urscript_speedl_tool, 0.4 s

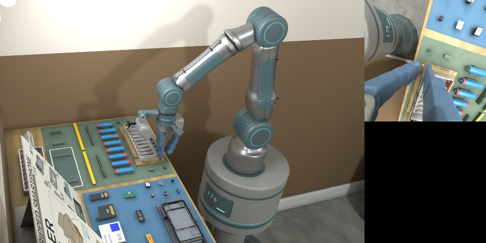R 43 914 1166, 0 100 -1, -92 0 -39, 13. Base. Camera 958, 7 55 83, 99 -13 0

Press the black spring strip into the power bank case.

speedl(in_tool([-0.012, 0.001, -0.030, 0.00, 0.00, 0.00]), a=5)
rq_move(218)
set_base([0.000, 0.000, 0.000])
